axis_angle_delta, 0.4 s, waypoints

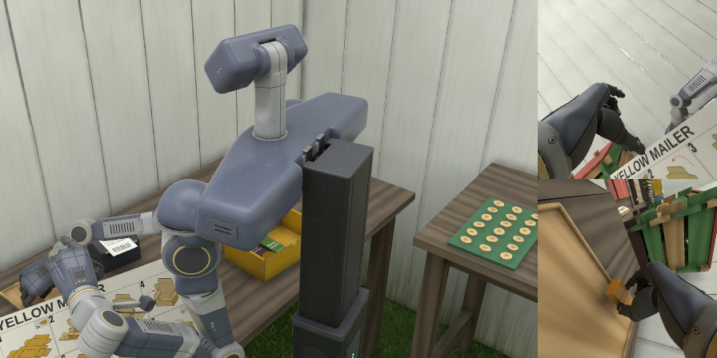R 641 152 852, 50 -3 -86, 10 99 3, 17, tips 15 24 124, 16 68 125, 6 44 69, -10 40 62, -21 40 56. L 349 268 1148, 78 -32 -54, -41 38 -83, 72, tips 15 12 123, 15 -106 123, 6 -44 75, -10 -40 66, -21 -39 60. Base. Camera -449 925 1904, 40 -77 -50, -88 -47 0

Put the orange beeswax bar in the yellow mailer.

right position: -4.9 -3.8 5.6; gripper: 0.2; thumb: 0.1 1.4 -0.3; index: 0.2 -1.3 -0.3; middle: 0.0 0.0 -0.4; ring: 0.0 0.1 -0.4; little: 0.0 0.1 -0.3
left position: 0.0 0.0 0.0; rotation: 0.95 0.29 0.12 0.1; thumb: 0.0 -0.1 0.0; index: 0.0 0.1 0.0; middle: 0.0 0.0 0.0; ring: 0.0 0.0 0.1; little: 0.0 0.0 0.0
